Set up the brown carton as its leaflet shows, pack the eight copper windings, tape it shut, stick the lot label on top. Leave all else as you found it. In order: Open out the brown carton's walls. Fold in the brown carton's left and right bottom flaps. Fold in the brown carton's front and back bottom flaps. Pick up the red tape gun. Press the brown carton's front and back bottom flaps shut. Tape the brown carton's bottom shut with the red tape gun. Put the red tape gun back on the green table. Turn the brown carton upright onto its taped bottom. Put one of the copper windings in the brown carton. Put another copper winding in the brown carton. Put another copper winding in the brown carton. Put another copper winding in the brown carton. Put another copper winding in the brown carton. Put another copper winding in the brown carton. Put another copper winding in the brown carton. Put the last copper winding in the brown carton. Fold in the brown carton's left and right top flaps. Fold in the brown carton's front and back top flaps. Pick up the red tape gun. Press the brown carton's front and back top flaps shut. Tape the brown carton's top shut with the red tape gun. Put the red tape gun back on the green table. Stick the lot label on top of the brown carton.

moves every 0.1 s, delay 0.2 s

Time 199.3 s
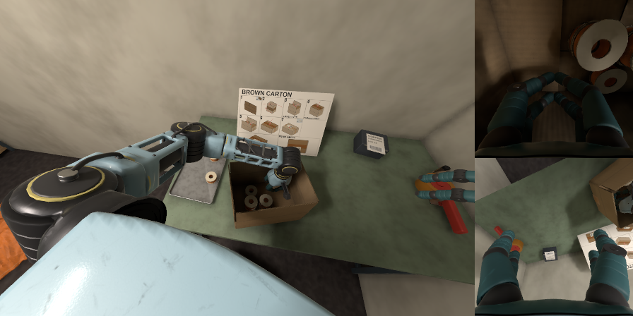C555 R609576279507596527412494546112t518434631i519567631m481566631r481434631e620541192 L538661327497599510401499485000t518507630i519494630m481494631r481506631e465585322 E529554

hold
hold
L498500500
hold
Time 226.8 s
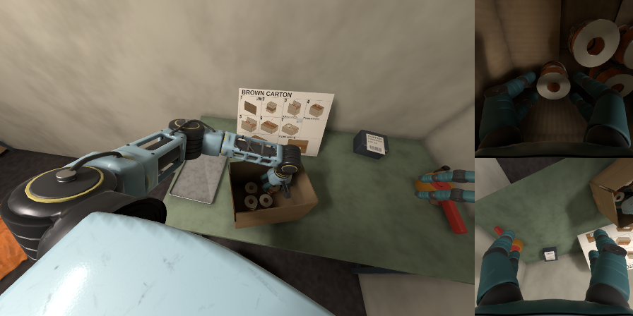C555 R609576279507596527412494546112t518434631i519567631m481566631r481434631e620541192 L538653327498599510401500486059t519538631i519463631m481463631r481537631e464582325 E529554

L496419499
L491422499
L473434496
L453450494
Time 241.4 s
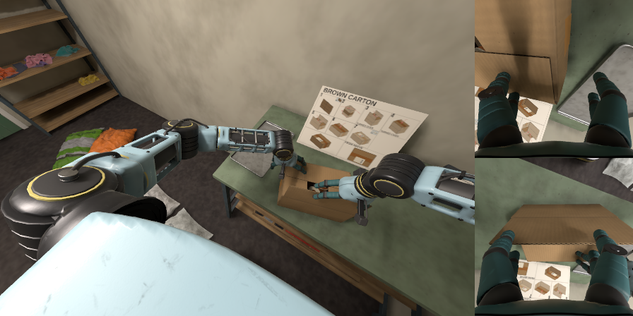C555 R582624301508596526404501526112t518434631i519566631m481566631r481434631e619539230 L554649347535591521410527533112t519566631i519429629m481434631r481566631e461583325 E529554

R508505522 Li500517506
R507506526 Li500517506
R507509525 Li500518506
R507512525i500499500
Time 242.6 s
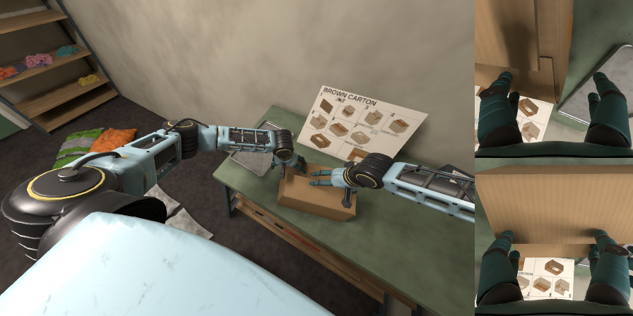C554 R589640321509594532404500527112t518433631i519567630m481566631r481434631e613548245 L555648347535591521410528533112t519566631i519432630m481434631r481566631e461583325 E529554

R500506500i500497502 Li500523506
hold
Rt501502501 Li500523506
Rt501503501i500496501
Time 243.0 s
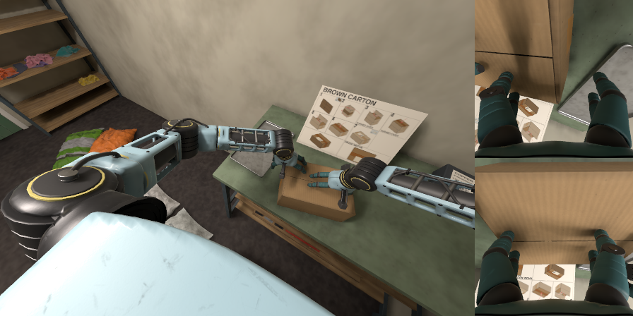C554 R589643322509594533404500527112t518433631i519568631m481566631r481434631e612550246 L555648347535591521410527533112t519566631i519433630m481434631r481566631e461583326 E529554

R499495497i500495501 L498494503
R499477493 L497471507i500523507e502483507
R500458488t501503501 L493448511501499504500i500523506
R503446484 L487432511501498503500
R508444480 L477430502497494501500i500507501
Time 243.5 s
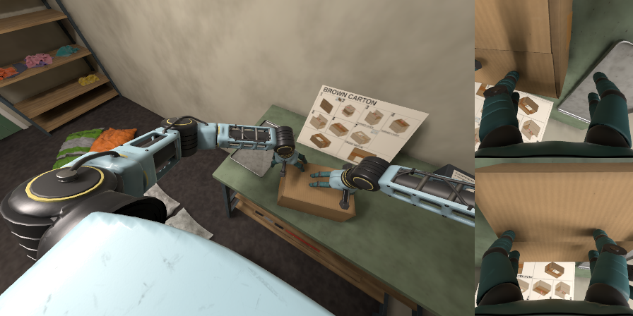C555 R588639320509594533404500527112t518435631i519565631m481566631r481434631e612549244 L554643347534592521409526533106t519566631i519444634m481434631r481566631e460582325 E529555

R515445479499500500500t500499500i500499500 L468435487493488500500i500489498
R522448478498500501500i500502500 L461443474489481499500i500482496
R527452478497500501500t500498499i500503499 L457451464486477499500i500482495
R531454477496500501500e507486464 L456454460484474498500i500488496e467487503
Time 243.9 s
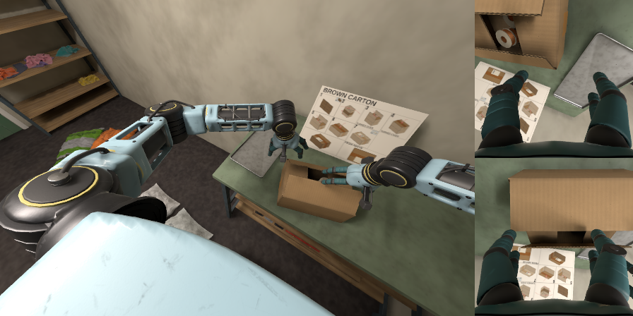C555 R593619313509594533404500527111t519435632i519563632m481566631r481434631e618539230 L545619346531593520406527520104t519566631i519446635m481434631r481566631e451572330 E529554

R533455477496500501500e505488465 L455455458483474498500
R533455476496500501500e503490467 L455455457483474498500
R533456476496500501500 L455455457483474499500
R533456476496500501500 L455456456483474499500
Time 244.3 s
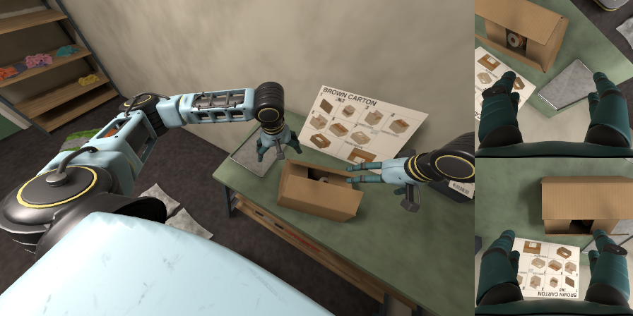C555 R604604306508595529404500527112t519434631i519566631m481566631r481434631e620535217 L530604332530595512406532487112t519566631i519435632m481434631r481566631e438568330 E529554

R533456476496500500500 L455456456483474499500
R527463480497500500500 L462464464486478499500
R516477487 L476478478
L489490491495494500500
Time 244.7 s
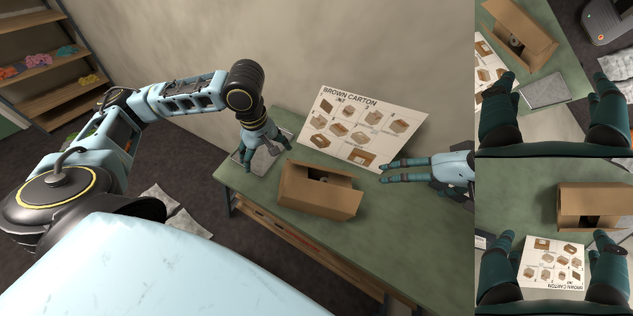C555 R615590299507596526404500526112t519434631i519566631m481566631r481434631e621534208 L516589317531595504416529455112t519566631i519434631m481434631r481566631e428563329 E529554

R501497498499500500500 L497497498
hold
hold
hold
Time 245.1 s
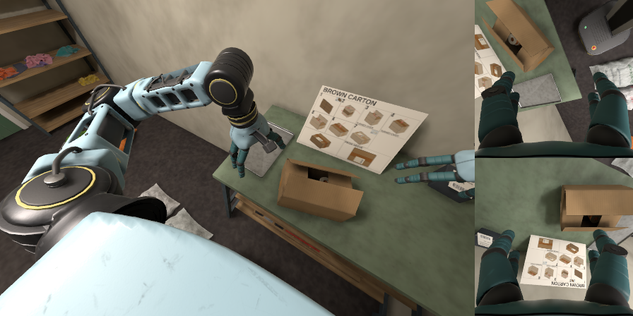C555 R617587297507597525404500526112t519434631i519566631m481566631r481434631e621534207 L513587315531595502418527449112t519566631i519434631m481434631r481566631e427562328 E529554

hold
L498499498
R499500498 L498499498
hold
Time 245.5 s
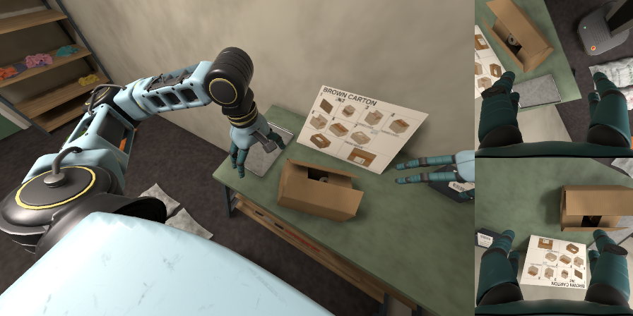C555 R617587297507597525404500526112t519434631i519566631m481566631r481434631e621534207 L513587315530595502418527449112t519566631i519434631m481434631r481566631e427562328 E529554

hold
hold
hold
B501495503
B502487507
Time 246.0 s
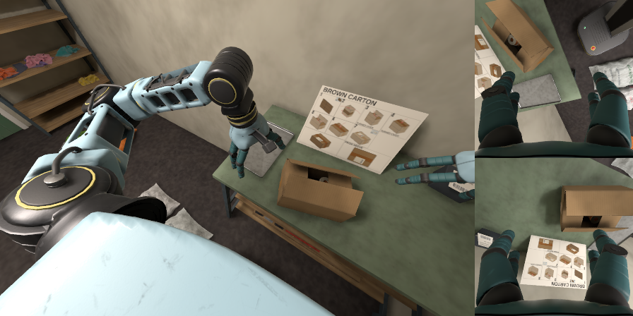C555 R617587297507597525404500526112t519434631i519566631m481566631r481434631e621534207 L513587315530595502418527449112t519566631i519434631m481434631r481566631e427562328 E529554

B504478512
B506469517
R504501497 B508460522
B510453526
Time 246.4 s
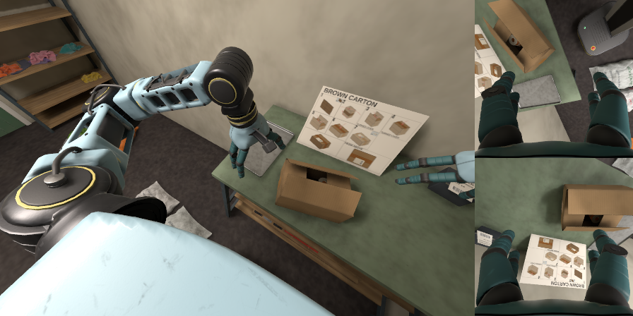C555 R617587297507597525404500526112t519434631i519566631m481566631r481434631e622534206 L514587315531595501418527449112t519566631i519434631m481434631r481566631e428562328 E529554

B511447530
B512442533
B513438534
B514436535
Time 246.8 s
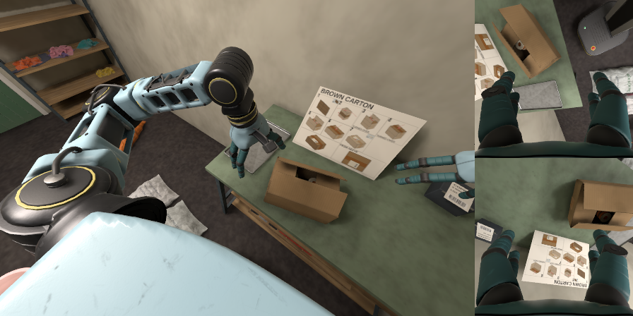C555 R617587297507597525404500526112t519434631i519566631m481566631r481434631e621534207 L513587315530595501418527449112t519566631i519434631m481434631r481566631e427562328 E529554

B514435536
B513435536
B513437535
B512441533
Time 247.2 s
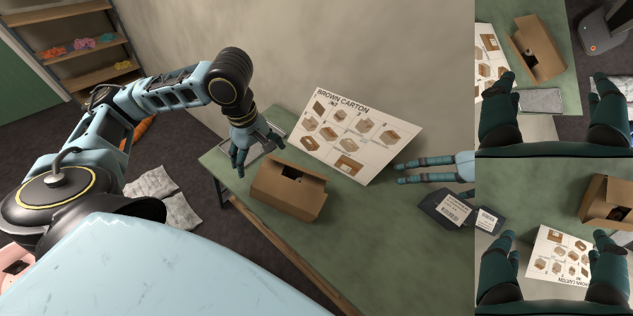C555 R617587297507597525404500526112t519434631i519566631m481566631r481434631e620534207 L513587315530595502418527449112t519566631i519434631m481434631r481566631e426562328 E529554

B511446530
B510452527
B509459523
B507466519
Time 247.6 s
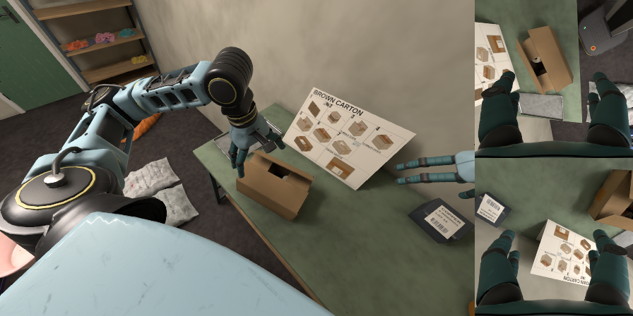C555 R616587297507597525404500526112t519434631i519566631m481566631r481434631e620534208 L513587315530595502418527449112t519566631i519434631m481434631r481566631e425562329 E529554

B504475514
B502485509
hold
hold
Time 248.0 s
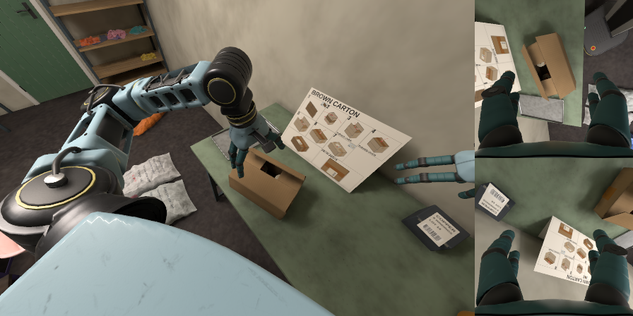C555 R616587297506597525404500526112t519434631i519566631m481566631r481434631e619534207 L512587315530595502418527449112t519566631i519434631m481434631r481566631e424562329 E529554

hold
hold
hold
hold
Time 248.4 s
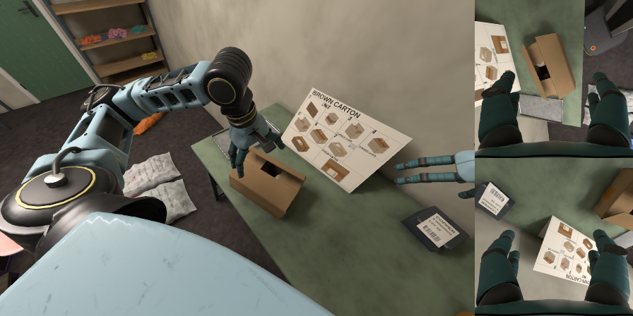C555 R617587297507597525404500526112t519434631i519566631m481566631r481434631e622534207 L513587315531595501418527449112t519566631i519434631m481434631r481566631e427562328 E529554

hold
hold
hold
hold
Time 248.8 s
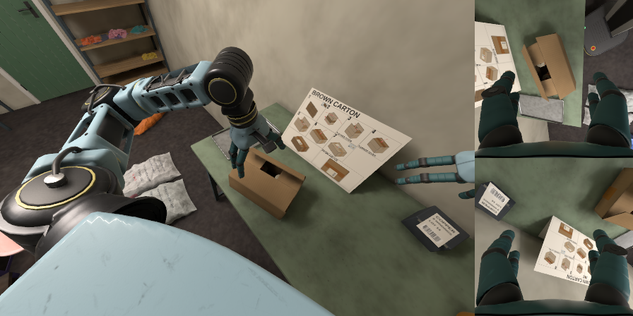C555 R617587297507597525404500526112t519434631i519566631m481566631r481434631e620534207 L513587315530595502418527449112t519566631i519434631m481434631r481566631e426562328 E529554

hold
hold
hold
Re501505502
Re503513502
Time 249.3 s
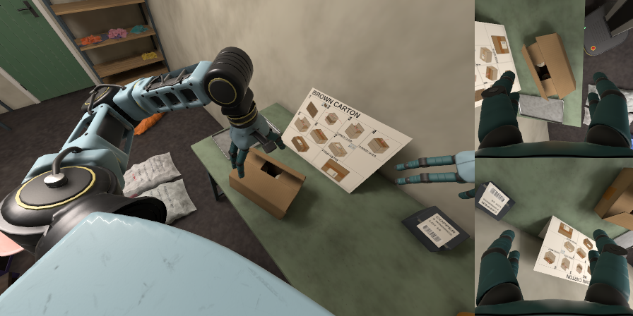C555 R617587297507597525404500526112t519434631i519566631m481566631r481434631e621534207 L513587315530595502418527449112t519566631i519434631m481434631r481566631e427562328 E529554

Re504520504
Re505525503
Re504526504
Re503524505
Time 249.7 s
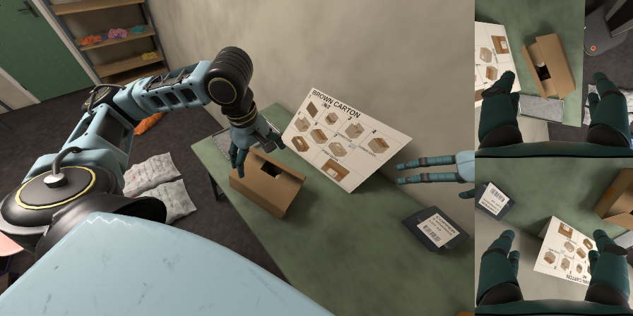C555 R617587297507597525404500526112t519434631i519566631m481566631r481434631e622537207 L513587315530595502418527449112t519566631i519434631m481434631r481566631e427562328 E529554

Re502524506
Re502524506
Re501523506 Le502500500
hold
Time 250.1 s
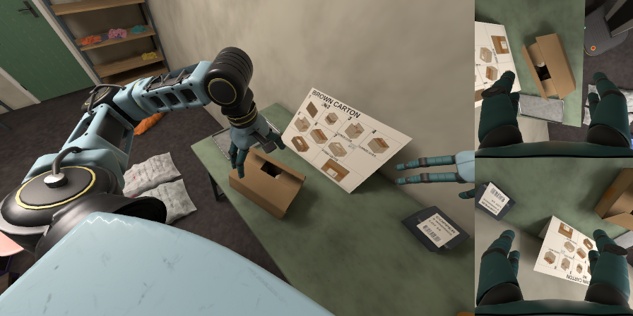C555 R617587297507597525404500526112t519434631i519566631m481566631r481434631e623547209 L513587315530595502418527449112t519566631i519434631m481434631r481566631e427562328 E529554

hold
hold
hold
hold
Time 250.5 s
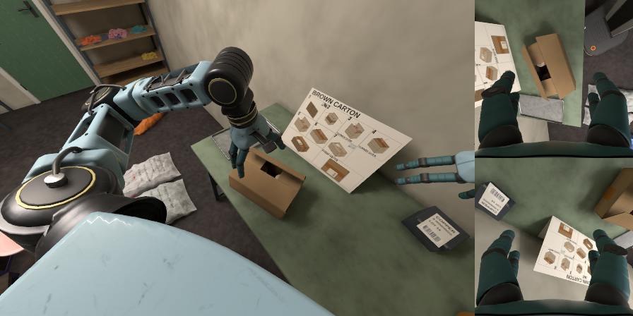C555 R617587297507597525404500526112t519434631i519566631m481566631r481434631e623551209 L513587315530595502418527449112t519566631i519434631m481434631r481566631e427562328 E529554

E493500
E475499
E447496
E416494
E387491
